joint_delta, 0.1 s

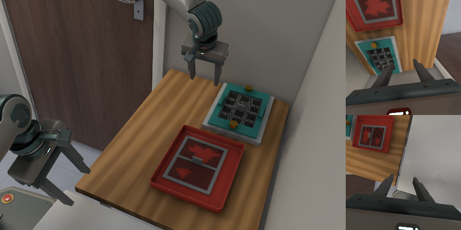R joints 54 30 -82 128 -137 87 97, 462 -28 896, 24 24 -94, -5 -97 -26, 69. L joints 70 50 -84 85 59 -90 -59, 657 468 914, 5 36 -93, -99 12 0, 70. Torso joints 810. Base. Camera 761 -407 1515, -17 73 -66, 96 27 6

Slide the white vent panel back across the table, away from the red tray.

done
